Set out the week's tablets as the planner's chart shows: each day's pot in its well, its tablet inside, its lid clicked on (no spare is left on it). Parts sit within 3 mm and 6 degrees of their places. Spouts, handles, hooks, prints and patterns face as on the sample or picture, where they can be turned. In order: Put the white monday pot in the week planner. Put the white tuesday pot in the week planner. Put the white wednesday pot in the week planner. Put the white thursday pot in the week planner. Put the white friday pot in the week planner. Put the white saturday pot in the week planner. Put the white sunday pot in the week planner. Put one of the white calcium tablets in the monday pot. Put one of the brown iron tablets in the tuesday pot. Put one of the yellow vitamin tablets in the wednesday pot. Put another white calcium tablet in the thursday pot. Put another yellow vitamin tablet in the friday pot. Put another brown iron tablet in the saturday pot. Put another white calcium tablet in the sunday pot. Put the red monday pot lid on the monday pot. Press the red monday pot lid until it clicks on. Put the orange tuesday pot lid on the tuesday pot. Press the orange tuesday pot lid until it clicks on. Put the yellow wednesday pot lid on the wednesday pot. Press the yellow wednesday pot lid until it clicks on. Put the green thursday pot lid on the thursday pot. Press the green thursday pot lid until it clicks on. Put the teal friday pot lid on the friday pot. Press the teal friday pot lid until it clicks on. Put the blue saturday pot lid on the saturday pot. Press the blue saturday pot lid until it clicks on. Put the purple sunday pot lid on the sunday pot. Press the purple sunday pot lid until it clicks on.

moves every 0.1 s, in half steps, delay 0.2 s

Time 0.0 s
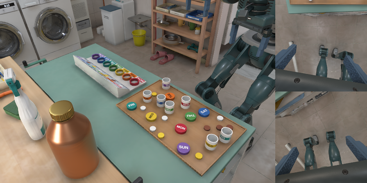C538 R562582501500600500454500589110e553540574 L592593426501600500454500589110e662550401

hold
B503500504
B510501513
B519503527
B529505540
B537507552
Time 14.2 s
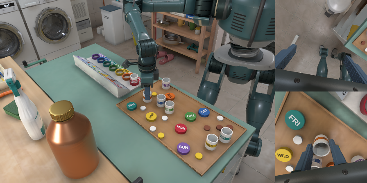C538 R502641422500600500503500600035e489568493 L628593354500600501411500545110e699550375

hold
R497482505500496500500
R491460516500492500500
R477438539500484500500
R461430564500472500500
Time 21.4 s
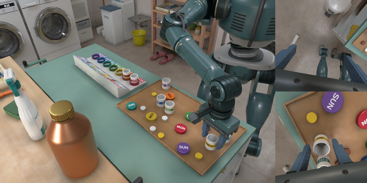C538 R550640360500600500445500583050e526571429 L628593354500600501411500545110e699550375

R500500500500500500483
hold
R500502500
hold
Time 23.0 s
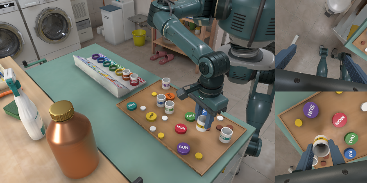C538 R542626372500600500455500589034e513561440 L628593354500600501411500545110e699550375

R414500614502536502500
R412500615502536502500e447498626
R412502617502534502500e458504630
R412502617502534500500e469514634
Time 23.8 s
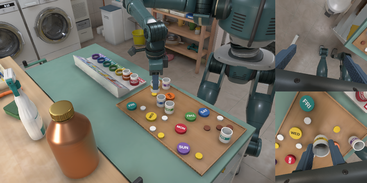C538 R507624420501600500503500600034e490561492 L628593354500600501411500545110e699550375

R414500614500534502500
R414500616500534502500
R414500616502534502500
R418502612502534502500
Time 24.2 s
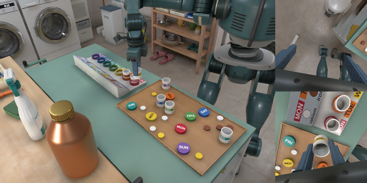C538 R488624447500600499530501595034e495571524 L628593354500600501411500545110e699550375

R429510597502528500500e536532560
R444518578502522500500e526526540
R464522548502514502500e517516523
R482524524
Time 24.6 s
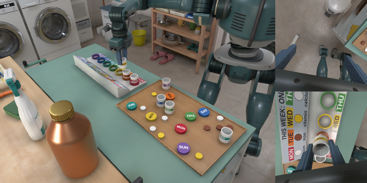C538 R472625469501600499550500586034e502577538 L628593354500600501411500545110e699550375

R493514507500502500500
hold
R500500498
R500500498500500502500
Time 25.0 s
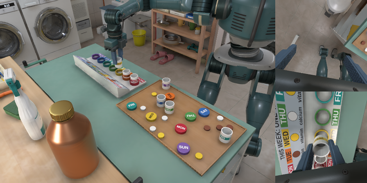C538 R469629473500600500554500584034e503578539 L628593354500600501411500545110e699550375

hold
hold
R502510502
R504522501
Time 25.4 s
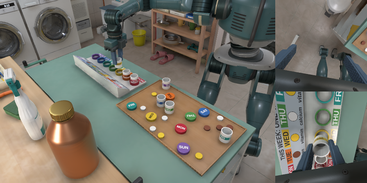C538 R469629473500600500555500584034e503578539 L628593354500600501411500545110e699550375

R504530501
R504532499
R502528502
R500520500
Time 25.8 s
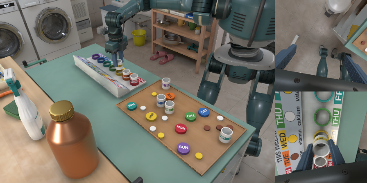C538 R469633473500600500555500584034e504578539 L628593354500600501411500545110e699550375

R500516500
R500516500
R500512500
R500508500
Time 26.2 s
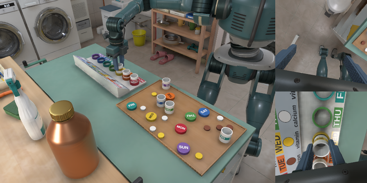C538 R470638473500600500555500584034e504578540 L628593354500600501411500545110e699550375

hold
hold
R500500500500500500508
hold
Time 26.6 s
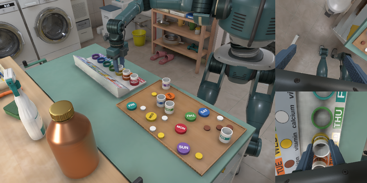C538 R470640473500600500555500584034e504577539 L628593354500600501411500545110e699550375

hold
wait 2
R500492500
R500482500
R502470498
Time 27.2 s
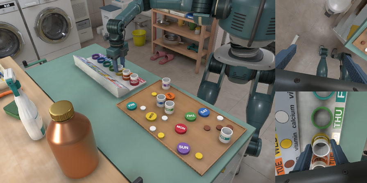C538 R470640473500600500555500584042e504577539 L628593354500600501411500545110e699550375

R505466493500500500508
R516466479
R531470459
R552482431
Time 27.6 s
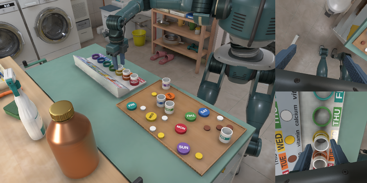C538 R470634473500600500555500584043e504577540 L628593354500600501411500545110e699550375

R572494407
R581500393
R587500390498500498500
R588500387e466464397
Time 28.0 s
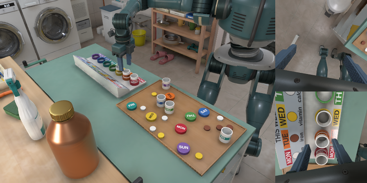C538 R480630460500600501555500584050e498574532 L628593354500600501411500545110e699550375

R588502387e471460381
R586502388e480462376
R587504390500498498500e492468371
R587506390e503472369
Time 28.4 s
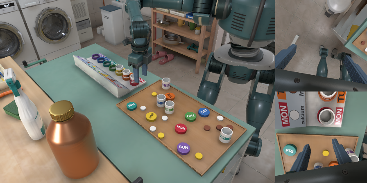C538 R498630436500600500555500584050e491566509 L628593354500600501411500545110e699550375

R582508395498500498500
R569508413
R551508437
R528506464
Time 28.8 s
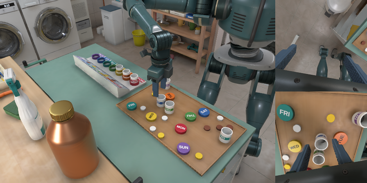C538 R515631413500600501555499584050e491560481 L628593354500600501411500545110e699550375

R511504484
hold
hold
hold
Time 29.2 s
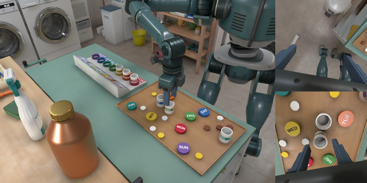C538 R523632404500600500555500584050e494561470 L628593354500600501411500545110e699550375

hold
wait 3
R498512500
R498526500
R498534500
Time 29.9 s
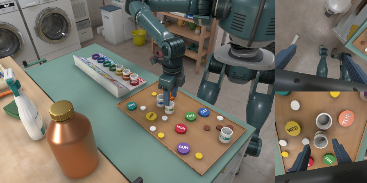C538 R522632404500600500555500584050e494561471 L628593354500600501411500545110e699550375

R500534500
R500526500
R500516500
hold
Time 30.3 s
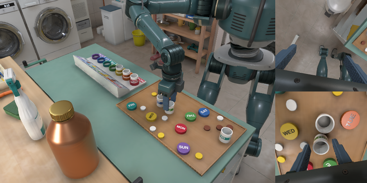C538 R522639404500600500555500584050e494563470 L628593354500600501411500545110e699550375

hold
R500500500500500500483
hold
R500502500
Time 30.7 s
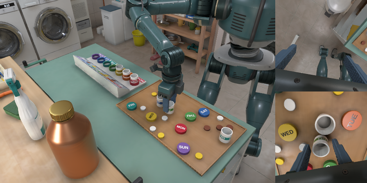C538 R522641404500600500555500584049e494564469 L628593354500600501411500545110e699550375

hold
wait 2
R500484500
R498462500
R496438503e499470515
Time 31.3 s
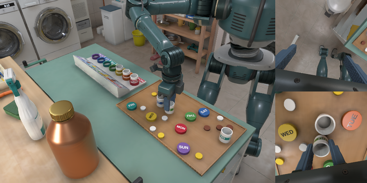C538 R522641404500600500555500584035e494564469 L628593354500600501411500545110e699550375

R492428510500504500500e498468521
R475436529500514500500e491474547
R457456553500524500500
R436478580502534500500
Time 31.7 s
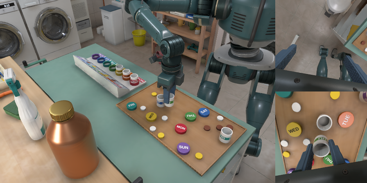C538 R521629405500600500556500583035e493559472 L628593354500600501411500545110e699550375

R419494597502544500500
R413500606500548502500
R411500611500548502500
R412500613502548502500
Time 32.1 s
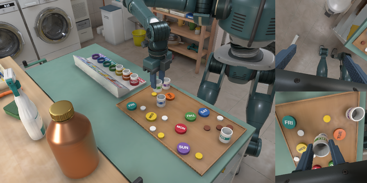C538 R509624420501600500574500568035e490560492 L628593354500600501411500545110e699550375

R411500611502550502500
R411500611500550502500
R410500613500550502500
R410500613502550502500e542542580
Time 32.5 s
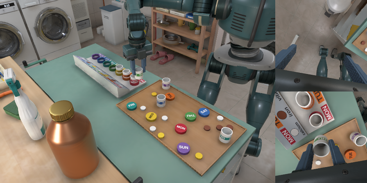C538 R491624444500600500593500538035e493568518 L628593354500600501411500545110e699550375

R411502611502548500500
R416504606500546500500
R423510598502542502500
R441516574502532502500
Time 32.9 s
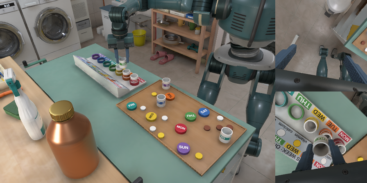C538 R473624467501600499600499503035e501577536 L628593354500600501411500545110e699550375

R460518548500522502500e511510512
R478518525500512502500e505508505
R492514510e502506502
hold
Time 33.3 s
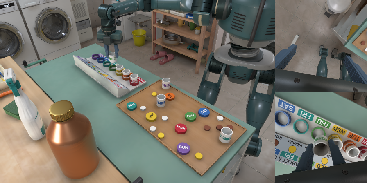C538 R461628483501600500598499478035e506580542 L628593354500600501411500545110e699550375

R500502498
hold
hold
R500510500
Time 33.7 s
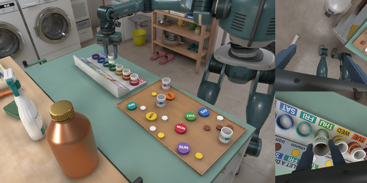C538 R460629484500600500597500477035e506581542 L628593354500600501411500545110e699550375

R500522500
R500532500
R502532500
R502528500
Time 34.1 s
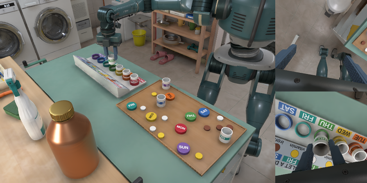C538 R460632484500600500597500477035e506581543 L628593354500600501411500545110e699550375

R500520500
R500516500
R500514500
R500512500
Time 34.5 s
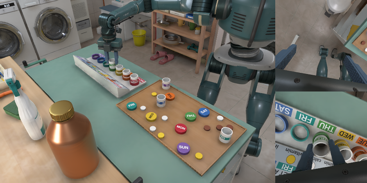C538 R460638484500600500597500477035e507581543 L628593354500600501411500545110e699550375

R500510500
hold
hold
R500502500500500500508
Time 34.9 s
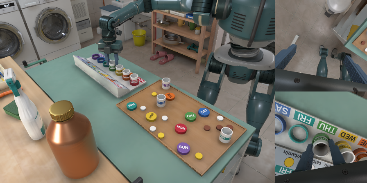C538 R460640484500600500597500477035e506581543 L628593354500600501411500545110e699550375

hold
hold
hold
R500498500
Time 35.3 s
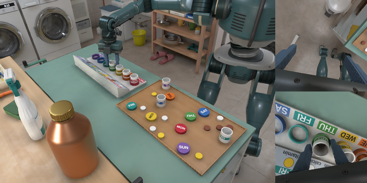C538 R460640484500600500597500477043e506581543 L628593354500600501411500545110e699550375

R500492500
R500482500
R502472500e500506498
R505464495500500500507e497508494
R518464478
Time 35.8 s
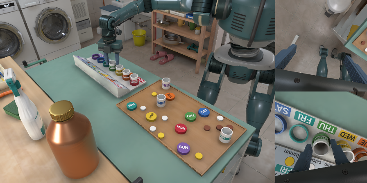C538 R460638484500600500597500477043e507581543 L628593354500600501411500545110e699550375

R535470459
R559482434
R579494412
R589500399
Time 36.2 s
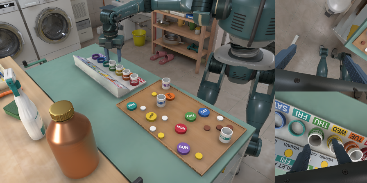C538 R464632480500600500597500477050e506581542 L628593354500600501411500545110e699550375

R592500395
R595500392
R598502394498498498500
R598502394e466454397
